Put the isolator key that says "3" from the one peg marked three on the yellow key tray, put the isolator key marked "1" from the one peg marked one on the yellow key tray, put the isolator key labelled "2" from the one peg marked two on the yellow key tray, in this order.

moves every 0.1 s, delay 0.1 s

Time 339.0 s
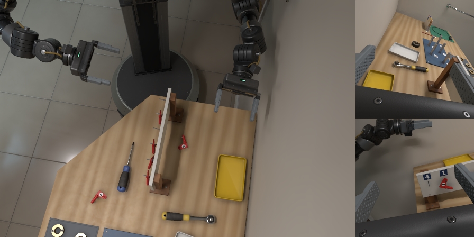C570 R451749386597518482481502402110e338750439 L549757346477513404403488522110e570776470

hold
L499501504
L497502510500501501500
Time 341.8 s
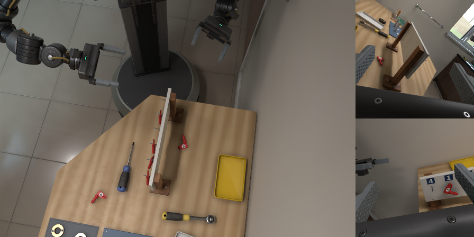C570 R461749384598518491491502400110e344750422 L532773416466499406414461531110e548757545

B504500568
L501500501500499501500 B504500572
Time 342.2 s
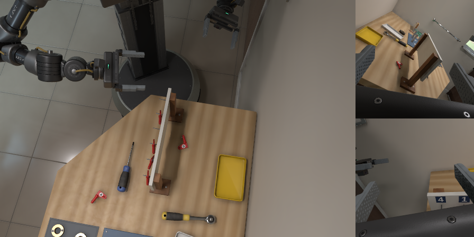C570 R482749383598518512511502401110e360751395 L545773429487499401409460512110e533757559

B505500579
B505500577
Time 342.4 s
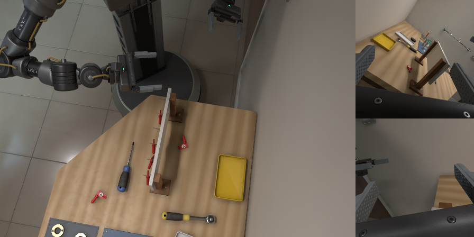C570 R494749384596518523523502403110e371751382 L551773438499499400408460501110e523757565

L500500500 B505500573
B504500567
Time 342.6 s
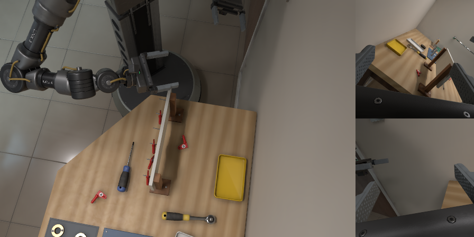C570 R502749386593518531532502405110e377751376 L554773444508498400409460493110e519757567

B504500560
B503500551
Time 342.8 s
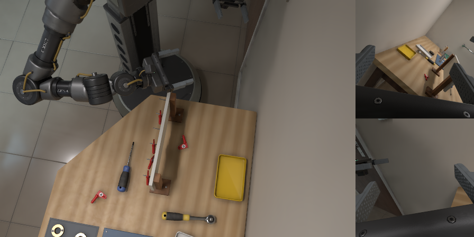C570 R512749389590518541541502409110e389751366 L558773452518498402410460484110e510757571

B503500541
R499500500 B502500530
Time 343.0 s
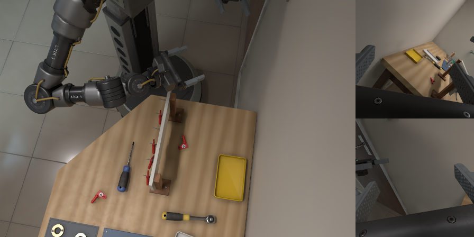C570 R519749392586518548548502412110e398751359 L560773459526498403411460477110e503757573

L500500499 B501500517
L499500498500501500500
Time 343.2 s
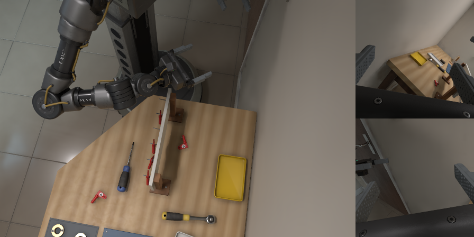C570 R524750394583518552553502415110e406751355 L561773464531498405413460472110e497757574

L499500499
R499500500
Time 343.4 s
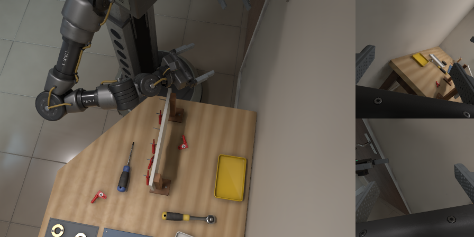C570 R524749395583518553553502415110e406751355 L561773464531498405413460472110e498757574

hold
hold
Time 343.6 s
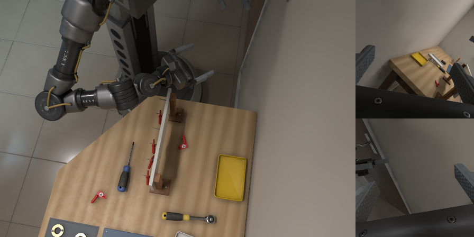C570 R524749395583518553553502415110e405750355 L561773463530498405413460473110e498757574

hold
R496501496501501500500
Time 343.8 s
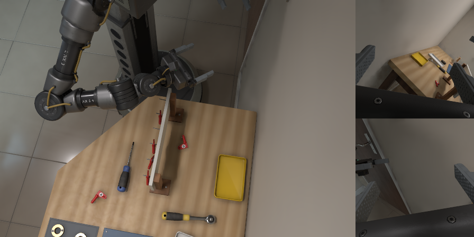C570 R524749395583518553553502415110e405750355 L561773463530498405413460473110e498757574

R490503490502502501492
R482506481503504501500
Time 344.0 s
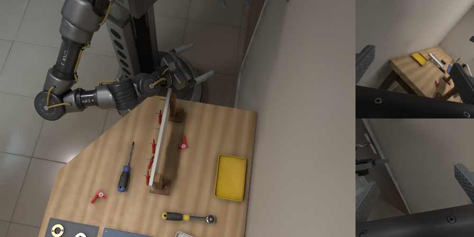C570 R523750394584517552553503415110e403749356 L561773463530498405413460473110e498757574

R475508473504506501480
R469510466505508502500
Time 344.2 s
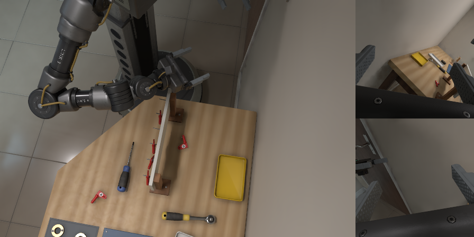C570 R519751389585517550550506413095e395744357 L561773463530498405413460473110e498757574

R465512461506510502486
R463513458506510502500
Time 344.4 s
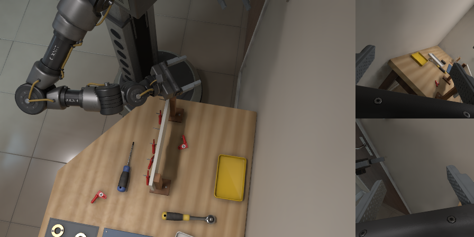C570 R512753382588517545544510411082e386737359 L561773463530498405412460473110e498757574

R462514457506510503487
R463513457507510503500
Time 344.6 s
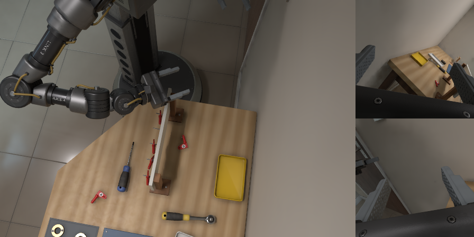C570 R504756373590516540538514409068e379731362 L561773463530498405412460473110e498757574

R463513457507510502487
R463514457507510502500
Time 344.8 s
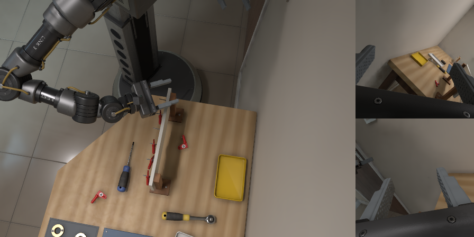C570 R497759364592516535531519407056e374726365 L561773463530498405412460473110e498757574

R462515457507510502487
R462515457507510503500
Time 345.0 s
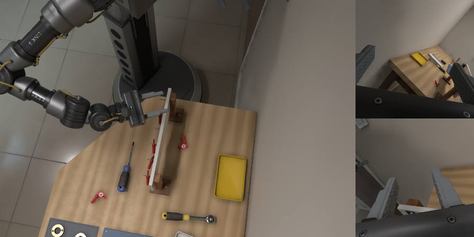C570 R489762356594516529525524406043e371724368 L561773463530498405412460473110e498757574

R462516456507510503494
R464517456507510503500
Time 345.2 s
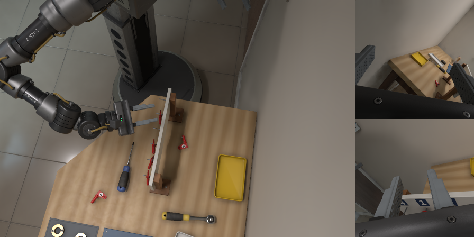C570 R483764349595517525519528406037e369723370 L561773463530498405412460473110e498757574

R466519455507511502500
R470522454506511502500
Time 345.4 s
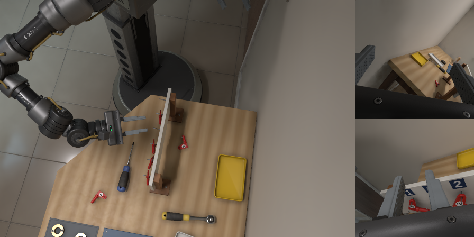C570 R474768338597518518511534407031e368722371 L561773463530498405412460473110e498757574

R474525452506510503500
R483528451507510503500
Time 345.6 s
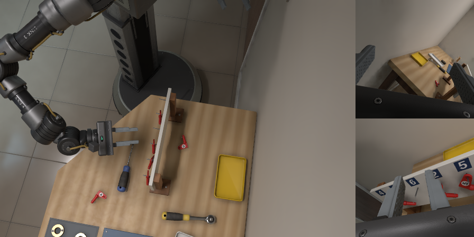C570 R469771331598518512505537407031e368723371 L561773463530498405412460473110e498757574

R491530451507510503500
R500530456506509502500
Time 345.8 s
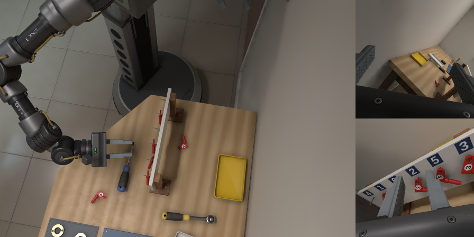C570 R464778319598520506497543410031e373726366 L561773463530498405412460473110e498757574

R505526463505508502500
R506520474503506502500
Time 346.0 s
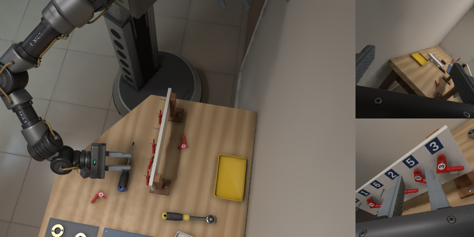C570 R464784310598521501491546412031e378730362 L561773463530499405413460473110e498757574

R505513483502504502500
R503506492
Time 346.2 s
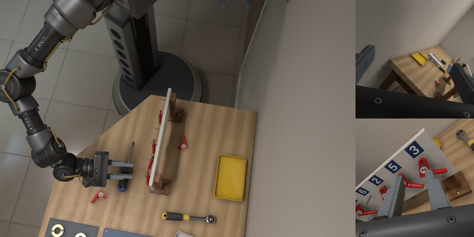C570 R466788305598522498487548413031e381732360 L561773463530499405413460473110e498757574

R501502497
R500501500500501501500
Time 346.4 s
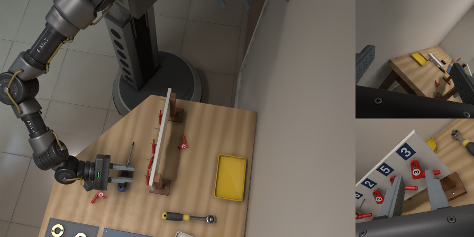C570 R466789304597522497486549414031e382733360 L561773463530499405413460473110e498757574

hold
hold
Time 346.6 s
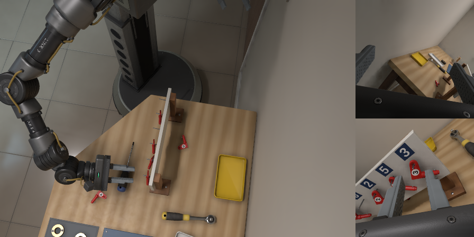C570 R466789304597523496485548414031e381733360 L561773463530498405413460473110e498757574

hold
R505501501
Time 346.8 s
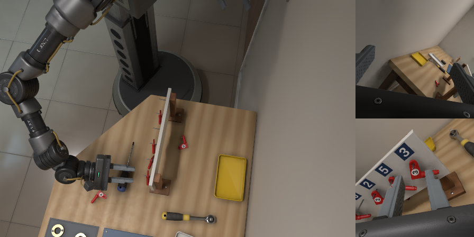C570 R466789304597523496485548414031e381733360 L561773463530498405413460473110e498757574

R510502501
R517504501
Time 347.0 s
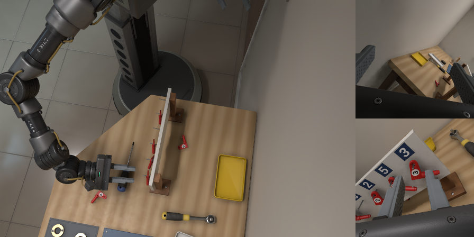C570 R468790304597523496485548414031e382733360 L561773463530498405413460473110e498757574

R522505501
R522505500
